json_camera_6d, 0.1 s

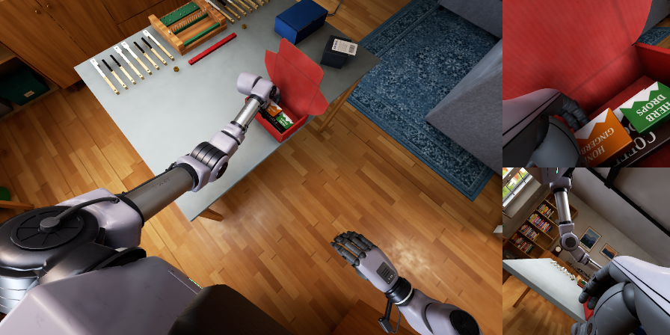R 257 236 554, -43 -21 88, -52 -74 -43, 26, tips 15 26 125, 22 67 125, 5 67 125, -13 68 121, -33 69 109. L 84 -280 853, 1 32 95, -76 62 -20, 54, tips 15 -13 124, 24 -81 125, 5 -82 125, -12 -43 56, -28 -40 51. Base. Camera 1523, 0 -31 -95
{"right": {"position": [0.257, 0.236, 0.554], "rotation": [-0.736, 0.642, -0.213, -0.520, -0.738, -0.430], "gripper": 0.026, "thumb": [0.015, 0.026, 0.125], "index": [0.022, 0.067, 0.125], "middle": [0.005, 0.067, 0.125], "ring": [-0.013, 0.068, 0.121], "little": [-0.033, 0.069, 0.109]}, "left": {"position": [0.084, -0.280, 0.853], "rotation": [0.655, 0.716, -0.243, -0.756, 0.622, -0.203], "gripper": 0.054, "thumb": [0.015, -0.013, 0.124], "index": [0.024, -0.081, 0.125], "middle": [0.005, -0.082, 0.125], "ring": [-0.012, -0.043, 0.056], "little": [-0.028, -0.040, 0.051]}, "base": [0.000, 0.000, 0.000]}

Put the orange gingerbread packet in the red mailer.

{"right": {"position": [0.257, 0.236, 0.554], "rotation": [-0.736, 0.642, -0.213, -0.520, -0.738, -0.430], "gripper": 0.026, "thumb": [0.015, 0.026, 0.125], "index": [0.022, 0.068, 0.125], "middle": [0.005, 0.068, 0.125], "ring": [-0.013, 0.068, 0.121], "little": [-0.032, 0.069, 0.110]}, "left": {"position": [0.083, -0.279, 0.856], "rotation": [0.655, 0.716, -0.242, -0.756, 0.623, -0.202], "gripper": 0.052, "thumb": [0.015, -0.013, 0.124], "index": [0.024, -0.081, 0.125], "middle": [0.005, -0.082, 0.125], "ring": [-0.012, -0.043, 0.056], "little": [-0.028, -0.040, 0.051]}, "base": [0.000, 0.000, 0.000]}
